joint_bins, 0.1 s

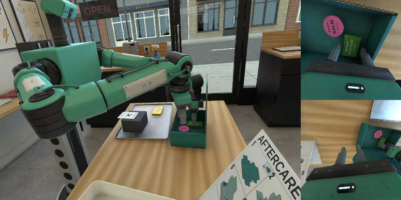R joints 86 40 -79 85 93 -91 26, 670 -216 203, 0 17 -98, -32 93 16, 31. L joints 76 13 -85 65 76 -86 49, 706 48 46, 1 0 -100, 3 100 0, 62. Torso joints 622. Base. Camera 738 -801 525, -27 88 -38, 96 25 -11

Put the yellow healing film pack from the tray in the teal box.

128 128 128 128 128 128 128 71 133 133 131 138 133 121 129 143 128 128 128 128
